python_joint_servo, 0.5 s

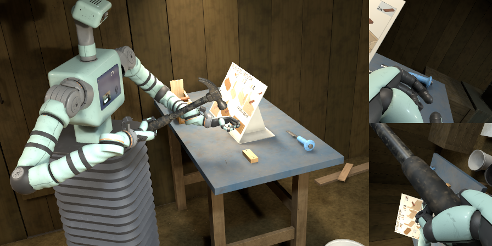R joints -8 59 11 132 -69 57 -116, 322 -199 377, -11 94 31, 71 30 -64, 0, tips 33 55 80, 18 29 63, -2 28 60. L joints 19 39 -41 106 131 61 -37, 539 198 156, 79 -54 -29, -56 -83 1, 8, tips 14 -25 90, 15 -54 92, 6 -37 62. Torso joints 330. Base. Camera 851 -1431 973, -29 86 -42, 96 28 -8
right.servo_j([-0.145, 1.024, 0.193, 2.296, -1.203, 0.990, -2.033])
right.gripper.move(0.000)
right.move_thumb(0.033, 0.055, 0.080)
right.move_index(0.018, 0.029, 0.063)
right.move_middle(-0.002, 0.028, 0.060)
left.servo_j([0.323, 0.687, -0.715, 1.842, 2.279, 1.058, -0.641])
left.gripper.move(0.008)
left.move_thumb(0.014, -0.025, 0.090)
left.move_index(0.015, -0.054, 0.092)
left.move_middle(0.006, -0.037, 0.062)
torso.move(0.330)
base.move(0.000, 0.000, 0.000)

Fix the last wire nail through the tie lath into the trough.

right.servo_j([-0.144, 1.014, 0.196, 2.299, -1.206, 0.987, -2.061])
right.move_thumb(0.030, 0.062, 0.075)
right.move_index(0.017, 0.028, 0.053)
right.move_middle(-0.003, 0.030, 0.051)
left.servo_j([0.441, 0.826, -0.853, 1.890, 2.552, 1.136, -0.973])
left.gripper.move(0.006)
left.move_thumb(0.015, -0.026, 0.090)
left.move_index(0.014, -0.053, 0.092)
